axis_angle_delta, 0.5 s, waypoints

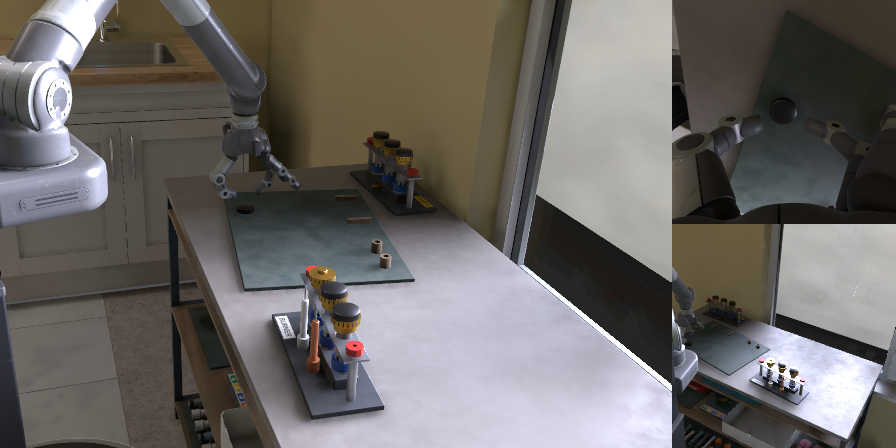R 595 176 52, 2 0 -100, 100 -8 2, 51, tips 0 -38 160, 30 124 157, 0 36 163, -30 125 157. Base. Camera -284 -1272 759, 57 71 -42, 80 -60 6

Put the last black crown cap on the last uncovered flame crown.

position: -0.1 0.0 -3.3; gripper: 5.2; thumb: 0.0 -0.1 0.0; index: 0.0 0.0 0.1; middle: 0.0 0.0 0.0; ring: 0.0 0.0 0.0
base: 0.0 0.0 0.0
